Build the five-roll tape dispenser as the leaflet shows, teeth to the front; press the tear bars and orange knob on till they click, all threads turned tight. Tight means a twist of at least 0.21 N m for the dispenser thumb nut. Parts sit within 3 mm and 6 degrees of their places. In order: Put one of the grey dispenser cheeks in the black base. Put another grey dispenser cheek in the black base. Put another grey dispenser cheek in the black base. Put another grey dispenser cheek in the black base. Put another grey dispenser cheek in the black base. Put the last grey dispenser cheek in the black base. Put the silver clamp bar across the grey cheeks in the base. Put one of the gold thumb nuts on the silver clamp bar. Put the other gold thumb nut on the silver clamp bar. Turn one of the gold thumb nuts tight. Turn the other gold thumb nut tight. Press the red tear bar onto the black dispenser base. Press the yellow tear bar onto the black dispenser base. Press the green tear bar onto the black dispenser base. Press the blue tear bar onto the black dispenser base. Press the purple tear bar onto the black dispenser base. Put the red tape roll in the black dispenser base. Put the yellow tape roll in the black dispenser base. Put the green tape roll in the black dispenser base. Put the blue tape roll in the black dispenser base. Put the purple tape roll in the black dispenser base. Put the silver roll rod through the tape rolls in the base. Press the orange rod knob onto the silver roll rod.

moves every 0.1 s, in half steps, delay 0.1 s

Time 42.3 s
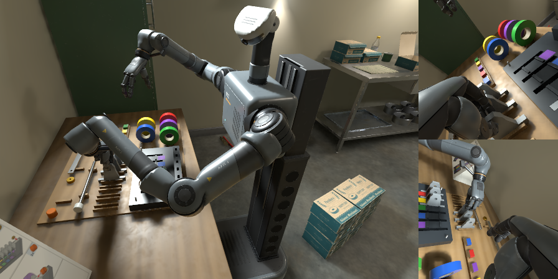C535 R425602495499600500442500419096t517487622i529606623m506607625r487541567e497601562 L409644418498600503516503401009t517465624i525438624m506440625r487460567e488618354

L502496501t500501500i500504501m500499500
L502482501
L506462500i500505500
L529448508t500494499i500503499m500503499e505484481
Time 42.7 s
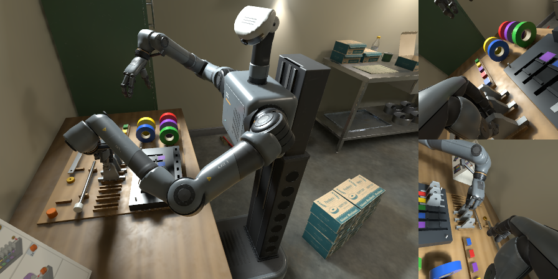C535 R425602495499600500442500419096t517487622i529606623m506607625r487541567e497601562 L409642418499600503516503401009t517466624i525441625m506440625r487460567e488617354

L557444519t501486496i500505498m500507498r500500498
L590462528502500501500t502479493i499507497m500510496r500500497
L613484535501500503500t503479492i499510496
L619494537i499511496m500509496r500500497
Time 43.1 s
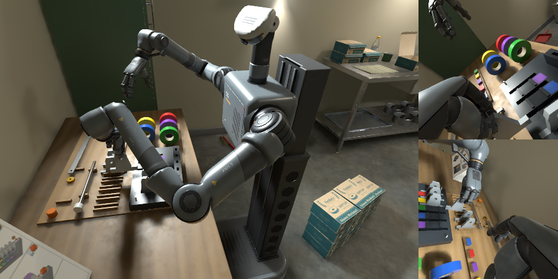C535 R425602495499600500442500419096t517487622i529606623m506607625r487541567e498601562 L424633423497600504516504401005t517464624i524442625m506442625r487460564e491617348

L609498533499500502500r500500497
L577510523m500510496
L542518513r500500497
L517516506
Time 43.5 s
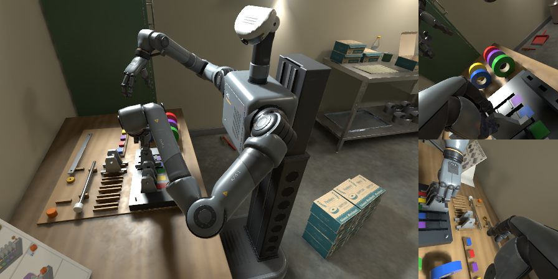C535 R425602495499600500442500419096t517487622i529606623m506607625r487541567e498601562 L444634429495600503516504401004t517463624i524442625m506442625r487460561e500622342

hold
Lt502480493r500499498
hold
L500498500501500503500
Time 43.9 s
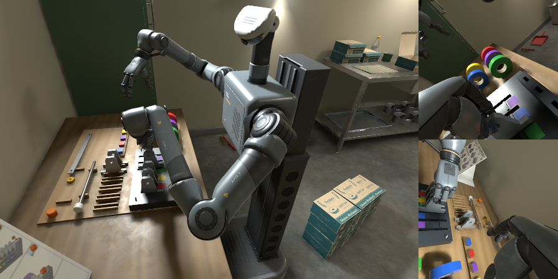C535 R425602495499600500442500419096t517487622i529606623m506607625r487541567e498601562 L445635430496600503516504401005t517463624i524442625m506442625r487459558e501624341

L501498498502502511500r500499499
L503498497503502520500
L505502498503502516500
L503508499
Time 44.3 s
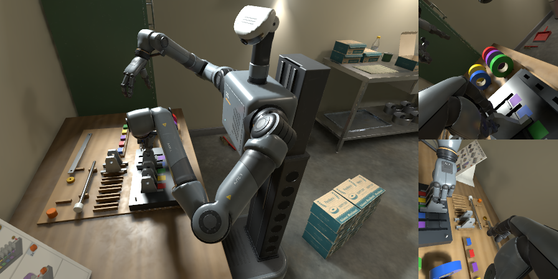C535 R425602495499600500442500419096t517487622i529606623m506607625r487541567e498601562 L445635429486599505515507401005t517463624i524442625m506442625r487458557e504625340

L502510501
L504510501
L500508500499500496500
L496508499501500492500
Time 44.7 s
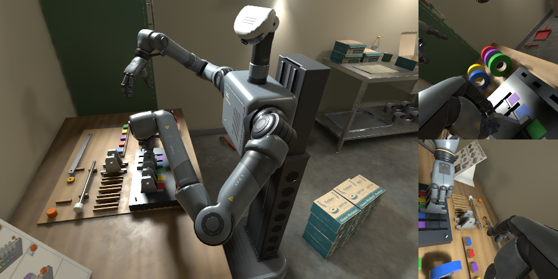C535 R425602495499600500442500419096t517487622i529606623m506607625r487541567e498601562 L446637429486599505514507401005t517463624i524442625m506442625r487458557e506626339

L494508500
L496510501501500496500
L498510499
L498512499501500498500
